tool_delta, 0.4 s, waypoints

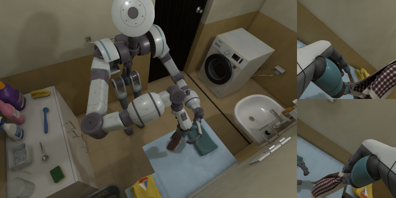R 246 846 377, -2 100 -1, 47 0 -88, 0, tips 19 52 153, 31 63 155, 6 63 154. L 363 1096 416, -84 17 -51, -51 6 86, 28, tips 22 -34 153, 29 -82 155, 6 -82 155. Base. Camera 2055, 5 82 57, 100 -6 0

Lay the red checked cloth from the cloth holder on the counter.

R500500500500500500500t505529488i497479491m501491496 L501492565500501499501t500500500i500500500m500500500 B500500500
